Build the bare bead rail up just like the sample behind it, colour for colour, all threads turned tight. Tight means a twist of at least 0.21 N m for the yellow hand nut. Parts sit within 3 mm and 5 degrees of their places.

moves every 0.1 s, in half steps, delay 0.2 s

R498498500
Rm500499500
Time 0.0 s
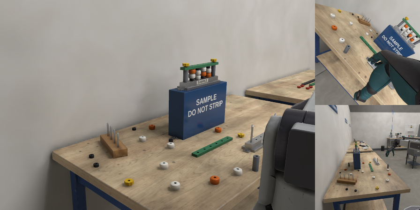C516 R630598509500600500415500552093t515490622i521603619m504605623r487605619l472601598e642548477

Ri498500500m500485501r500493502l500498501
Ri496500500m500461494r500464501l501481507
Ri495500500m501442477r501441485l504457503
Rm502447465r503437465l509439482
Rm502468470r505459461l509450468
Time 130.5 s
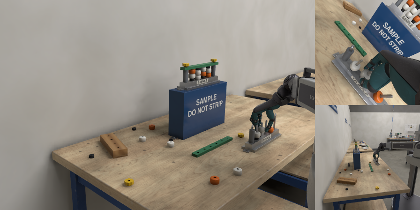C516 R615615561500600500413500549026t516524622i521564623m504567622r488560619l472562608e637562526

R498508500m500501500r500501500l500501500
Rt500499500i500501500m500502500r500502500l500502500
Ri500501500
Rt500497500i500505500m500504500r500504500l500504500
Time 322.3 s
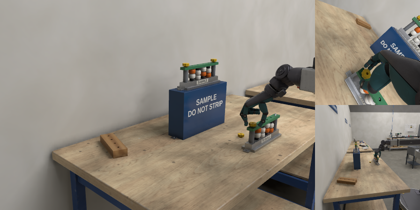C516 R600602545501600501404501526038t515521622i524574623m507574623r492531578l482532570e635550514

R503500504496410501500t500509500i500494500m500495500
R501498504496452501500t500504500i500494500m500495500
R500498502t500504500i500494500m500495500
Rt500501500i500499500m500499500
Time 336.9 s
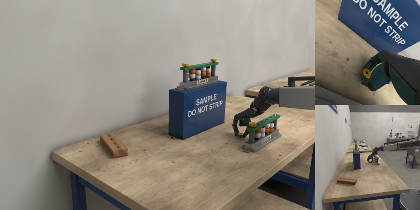C516 R599628580500600500435500576021t516531621i524566623m506568623r492529572l483531562e628572538

R500490502r500499496l500500498
R498480502r500500496l501501498
R500466512500494500500
R505452526500486500500
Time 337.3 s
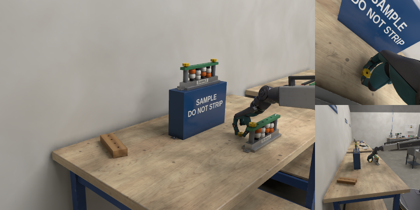C516 R599627580500600500435500576021t516531621i524566623m506568622r492528568l483530559e628571538

R515438536500480500500r500500497
R528430537500474500500
R550430527500472500500
R567436509500474500500t501515495i499493499m499491497r500500497
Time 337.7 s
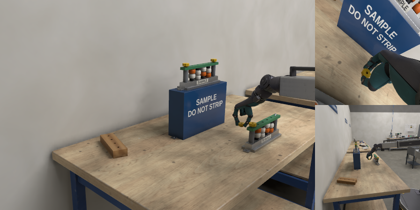C516 R601616584500600500428500570021t516531621i524566623m506568622r492529566l484531557e631563544

R577444499498474500500t501517494i499492498m499490497
R581450496498472500500t501519493i499491498m499489496
R585456496500470500500l500500501
R587462495500470498500t501520493i499490498m500488496
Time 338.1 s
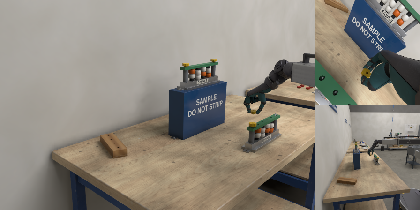C516 R616600587500600500414500551021t516531621i524566623m506567623r492528565l484531556e645551551

R579470497498472498500
R569482497498476498500
R544498497498484500500
R522512498498492500500
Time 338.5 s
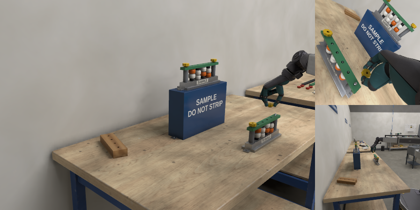C516 R632593586500600501406500533021t516531621i524566623m506567623r492528564l483531556e662543555

R506512501500496498500t500515495i499493499m500491497
Rt500511497i499495499m500492498
hold
Rt500511497i499496499m500493498
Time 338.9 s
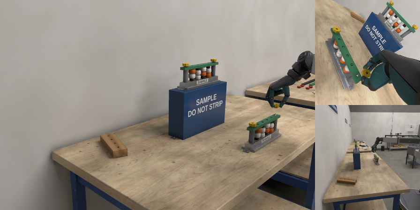C516 R639594586500600500403500525021t515531621i524565623m506567623r492528564l483531556e668544557

R500502498t500510497i499497499m500494498
R500512488
R498522480
R499524486
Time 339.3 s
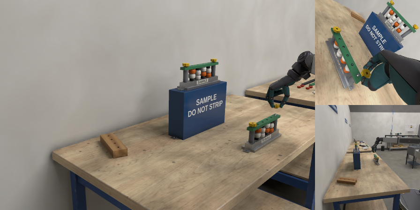C516 R639594586500600500403500525022t515530622i524566623m506567623r492528564l483531556e668544557

R500520498t500511496
R497518507i499496499
R493516507t501512496m500493497
R494512503i499495499m500492497
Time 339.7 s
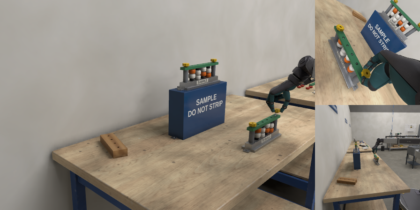C516 R639599583500600500403500525022t515530622i524566623m506568623r492528564l483531556e668548554

R498508500t501515495i499493499m500491497
hold
R500502500i500494499
Rt501514495
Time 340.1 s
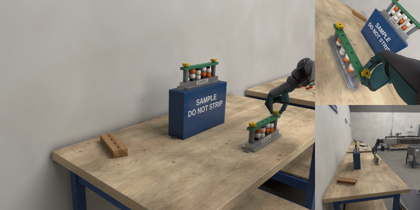C516 R638601584500600500403500525021t515530621i523566623m506567623r492528564l483531556e667550555

hold
R500502500498508500500t501517494i499493498m499490496
R500502500500544500500t501519493i498492498m499489496
R500502500500584500500
R498502500500600500500t502520492
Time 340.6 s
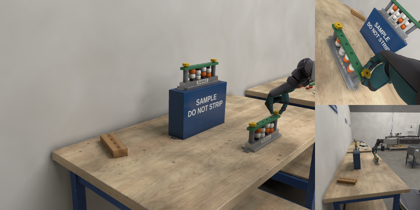C516 R638601584500600500405500532021t515530621i524565623m506567623r492528564l483531556e667550555

R498502500502604498500t502520492i499491498m500488496
R500502502502606498500
R500502502502604500500
R500502502502606500500
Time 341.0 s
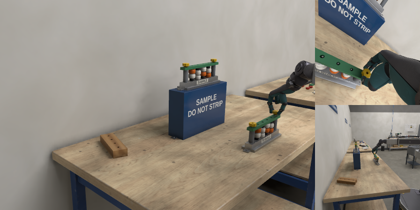C516 R638601583500600499444501583021t515531621i523566623m506567623r492528564l483531556e659550538

R501502504502606498500t501519493
R501502504500604498500
R501500504500606498500
R503500504500606498500t500518493i499492498m500489496
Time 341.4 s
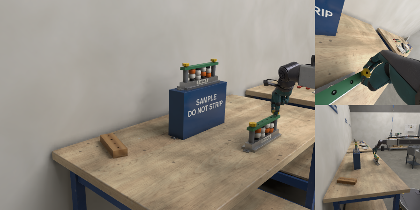C516 R638602584499600499529501596021t516531621i524566623m506567623r492528564l483531556e643550532

R503502504500608498500m500490496
R503502504500606498500t500518494
R504502501500604498500t500514496i499495499m499493498r500500499
R504502501498604498500t500505499i500499500m500498500l500500501
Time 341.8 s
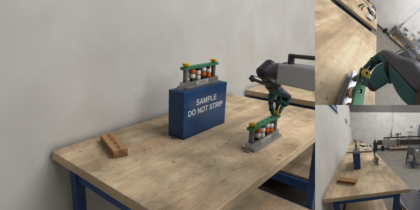C516 R638602584499600500589501545021t516530622i524564622m507566623r492528564l483531556e626550542

R504500501498598500500t500501500i500501500m500501500r499500500l500500499
R502500502498562500500t500500499i500501500m500501500r499500500l501500500
R502502502t501500499i500502500m500501500r500500499l501500500
Ri500502500m500501500r501500500
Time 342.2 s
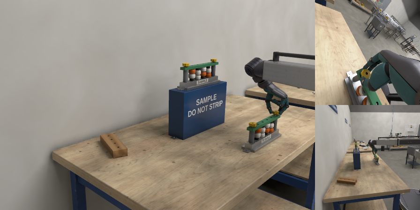C516 R638601584500600501597500475024t515527622i524565623m507567623r492528564l483531556e619550562

Rt502499500i500504500m500503500
Rt501494500i500507500m500506500r500500503l500500502
Rt501494500r499499505l499500509
Rt500495500r499502509l499500507
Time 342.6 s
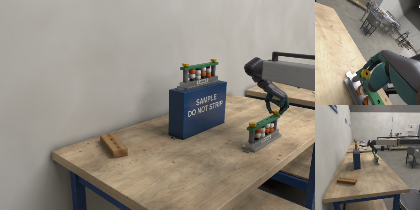C516 R639602584500600500596500471027t515526622i524567623m506569623r493528564l483531556e619550565

R500500500500488500500t499499500i499502500r499501506l499501510
R498498500500452500500r499501504l500501505
R496498501500418500500r500501503l500502504
R498498498500404500500r500501503l500501502
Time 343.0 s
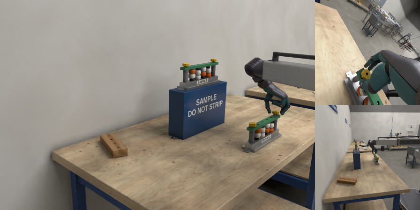C516 R639602584500600500598500480038t516521622i524573623m506574623r492529573l482531565e620550564

R498498498502400500500l500501502
R498498498502400500500r500501502l500500502
R498498498502402500500l500500503
R500498498500402500500l500500502
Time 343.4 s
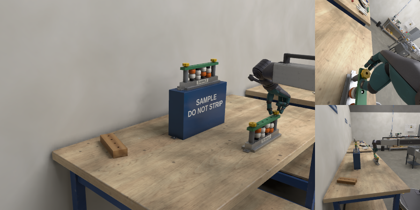C516 R638601584500600499587501549038t515521622i523574623m506574623r492530576l482532568e623550546

R500498498500400500500
R500500500502402502500
R502500500502402502500
R502498500500402502500
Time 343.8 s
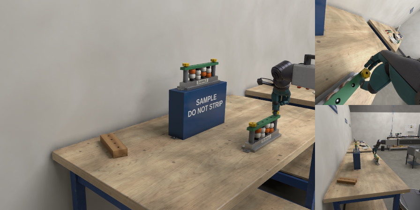C516 R638601584501600499530501595038t515521622i523574623m506574623r492531578l482532570e637550533

R502498500500402502500
R502500502500402502500
R502500502500402502500
R500500502498402502500
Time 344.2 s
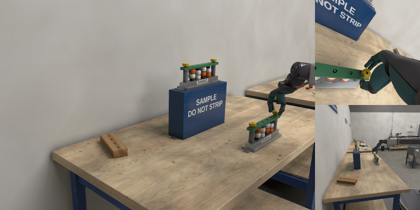C516 R638601583501600499458501591038t515521622i523574623m506574623r492531578l482532570e654550534

R500500502498402502500
R501500504498400502500
R503498504498400502500t500502500m500498500
R500498502498402500500t500506500i500496500m500495500
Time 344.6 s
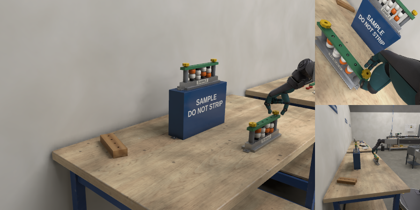C516 R638601583501600500408501538038t515521622i523574623m506574623r492531578l482532570e665550548

R500500502498414500500t500509500i500493500
R498500502496450501500t500504500i500491500m500495500
Rt500503500i500497500m500498500
R500498500498498500500t500499500m500501500
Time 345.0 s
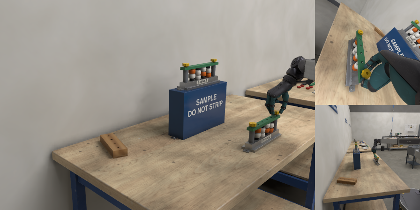C516 R639601584500600501404501474027t515527622i523569623m506570623r492531578l482532570e666550568

Rt501509498i500499500m500496499l501500500
R500500500500512500500t502519493i499492498m499490496r500499496l501499497
R498500500500550500500t502521492i499490498m499488496l502499496
R498500498500582500500t502520493i499489498m499488496r500499496
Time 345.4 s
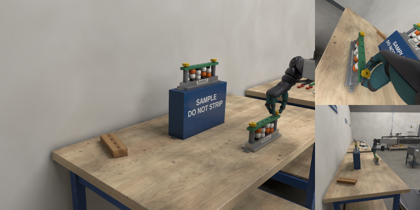C516 R639601584500600500404500472025t515529622i524568623m506569623r492531578l482532570e666550570

R498500498502596500500t502521492i499489497m500488496r500499496l502500496
R498500500502598500500t503524491i498488497m500487495r500499496l502500496
R498500500502598500500t504526488i498486496m500485494r500499496
R496498501502598500500t504527488r500499496l501499496
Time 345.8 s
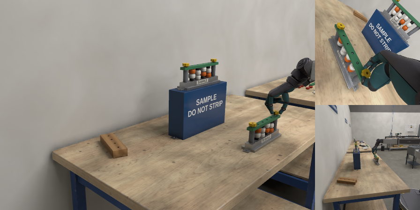C516 R638601583500600499405501532022t515530621i524566623m506567623r492530573l483531565e667550556

R498498500502598500500r500499496l500499496
R498498502502598500500t503526489r500499496
R498498502502598500500t503524490i497487497m500486495r500499496l500500498
R498498502502598500500t503523490i497488497r500500496
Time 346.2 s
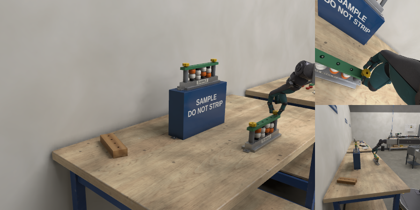C516 R638601583500600499444501583021t515531621i525566623m506567623r492529569l484530560e659550538

R498498502502598498500t503522491m500487495l500501499
R498498502502600498500t503521492i498488497m500488496l500501499
R499498504502600498500t502520492i498489497r499501497
R501498504500600498500t502519493
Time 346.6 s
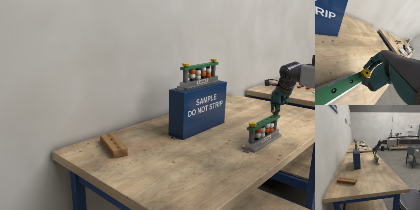C516 R638601584499600499524501597022t516531621i524567623m506567623r492528566l483530557e644550532

R501498504500598498500m499489496
R501500504500598498500
R500498502498600498500i499490498
R502498502498600500500t501513496i499494499m500493498r500500499
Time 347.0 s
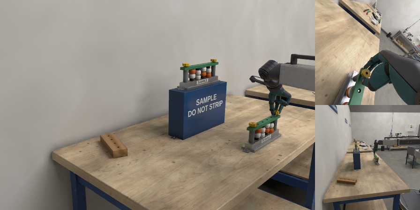C516 R638601584499600501584500555022t515530622i523566622m506567623r492529564l483531556e627550540

R502500502498598500500t500503500i500498500m500499500r500500499
R502498502498586498500t500499500i500501500m500501500r499500500
R500498502498550498500r499500500
R500500500i500501500m500501500r500500499
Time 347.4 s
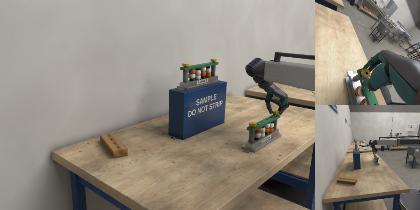C516 R638601584500600501599501485024t515529622i524567623m506567623r492529564l483531556e619550558

Rt501500500i500502500m500501500r500500499
Rt501497500i500504500m500504500
R500500502498500500500t501493500i500507500m500506500r500500503l500500505
Rt500492499r500499506
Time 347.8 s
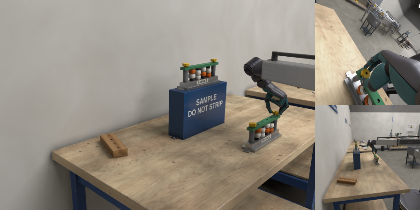C516 R638601584500600501596500471026t515527622i524568623m506569623r492529564l483531557e619550565

R500500500t500496500i500503500r500502509l500499508
R500500500500480500500l500501506
R498500500500442500500m501500500r500501504l500501504
R498500498500414500500r499501503l500501502
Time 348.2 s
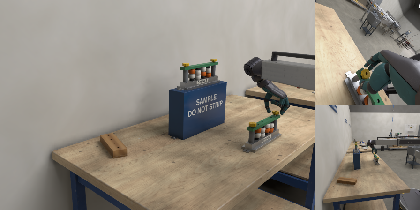C516 R638601584500600500596500473040t515520622i524574623m506574623r492529572l482530563e619550565

R500500498500404500500r499501503l500501502
R500500498500400500500r500501503l500501505
R500498500500400500500
R500498500502402500500
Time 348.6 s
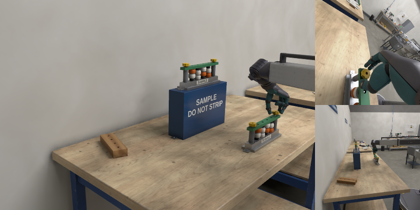C516 R638601584500600499597500526039t515521622i524574623m507574623r491530575l482532566e621550550

R500500498502402500500
R500500498500402502500l500500501
R500500498500402502500
R502500500502402502500
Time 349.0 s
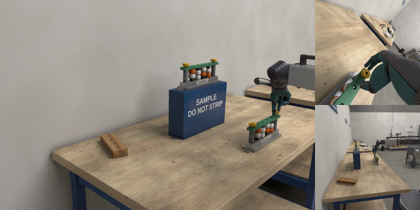C516 R638601584501600499544501590039t515521622i524574623m507574623r492531578l482532570e634550535

R502500500502402502500
R502498502500402502500
R502498502500402502500
R500500502500402502500
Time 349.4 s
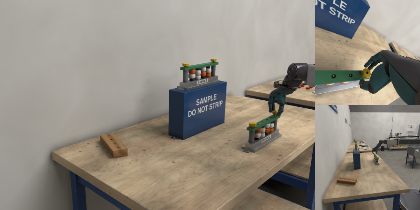C516 R638602583501600499472501596039t515521622i524574623m507574623r492531578l482532570e651550532

R500500502498402502500
R500500502498402502500
R501498504498400502500
R501498504498400500500t500504500i500498500m500496500
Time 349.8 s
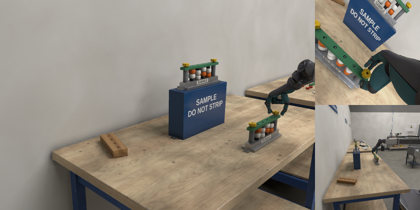C516 R638601583501600500420501560039t515521622i524574623m507574623r492531578l482532570e664550544

R500500502498402500500t500507500i500494500m500494500
R498500502496420501500i500491500
R498500502496458501500i500496500m500494500
Rt499504500i500496500m500495500
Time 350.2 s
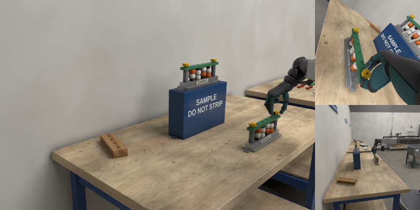C516 R639601584500600501402501482031t516525622i524571623m507570623r492531578l482532570e667550564

Rt499504500i500497500
Rt500509497i499495499m499495498r500500499l501500500
R500500500500520500500t502518493i499492498m499490496r500499496l501499497
R498500500500558500500t502520492i498491498m499489495l502499496
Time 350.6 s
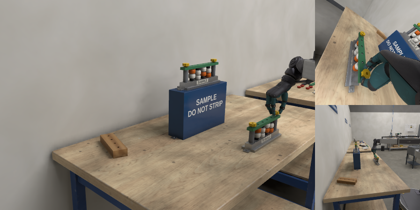C516 R638601584500600500404500471024t515528623i524566623m507567624r492531578l482532570e665550570

R498498500500586500500t502514495i499494498m500491496r500499496
R498498500502596500500r500499496l502500496
R498498500502598500500t502516494i499493498m500490496r500499496l501499496
R498498500502598500500t502520493i499491498m499488496r500499496l501499496
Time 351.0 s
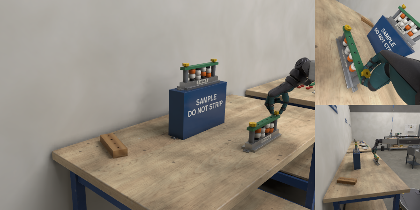C516 R638602584500600499402501518021t515530621i524565623m506567623r492530574l483531566e667550560

R498498500502598500500t502523490i498489497m499486494r500499496l501499496
R500498500502596500500r500499496
R498498500502598500500t502523490i498488497m499485494r500499496l500500497
R498498502502598498500t502522491r500499496
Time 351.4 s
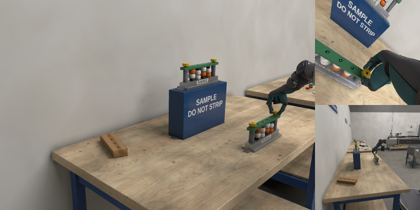C516 R638602584500600499433501574020t515530621i524565622m506567623r492529571l484530562e662550541

R498498502502598498500
R500498502502598498500t502520492r500500497l500501499
R500498502502598498500t502519493i498489497m500487495
R500498502500600498500t501518494i498490498l500501499
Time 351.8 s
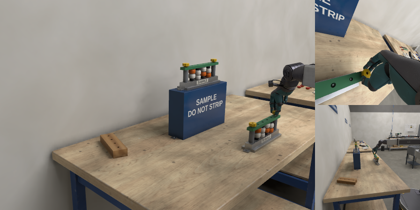C516 R638602584499600499501501600020t515531621i524565623m505567623r492528567l483530558e647550532

R500498502500598498500t501517494m500488496r499501498
R500498502500598498500t501517494i499491498
R502498502500598500500t500516494m500489496r500501498l501500500
R502498502500598500500t500514495i499492498m500490496
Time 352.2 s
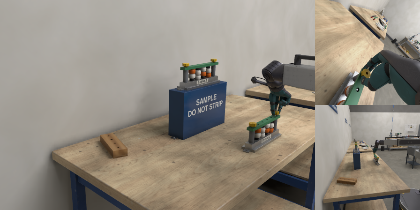C516 R638602584500600500575500566021t516530622i523565623m506566623r492528565l483531557e630550537

R502498502498598498500t500508497i499496499m500495498r500500499
R500498500498598500500t500501500i499500500m499500500r499500500l499500500
R500498500498580500500t501500500i500501500m500501500
R500498500498540498500i500501500m500501500
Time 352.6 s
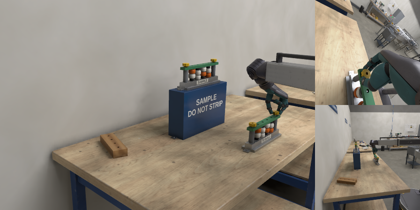C516 R638602584500600500600500498022t515529622i524564623m506567623r492529564l483531556e620550555

Rt501500500i500501500l501500500
Rt500499500i500502500m500501500
Rt500496500i500505500m500504500
Rt500492500i500509500m500506500r500501506l500500506
Rt500494500i500507500l500499508
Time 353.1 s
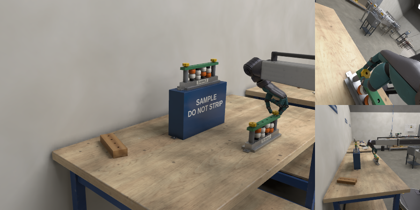C516 R638601584501600500596499471025t516528622i524567623m506569623r492529565l482531556e619550565

Ri500503500l500500507
Rr500500506l501500506
R500500500500470502500r500500505l500502507
R500500500500430502500r500500504
